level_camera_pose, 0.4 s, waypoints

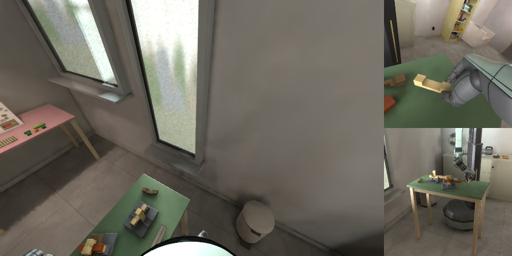R -472 857 -74, 23 97 -5, 2 -5 -100, 6, tips 19 36 148, 21 74 150, 7 49 77, -13 46 70. Base. Head -4 40. Camera 1683, 0 64 77, 100 0 0
R382714231523597495502495400006t500500500i500500500m500500500r500500500 B500500500 E500500

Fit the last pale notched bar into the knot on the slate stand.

R390696261478597490489488401000t502520494i503480493m500500501r500501500 E500501
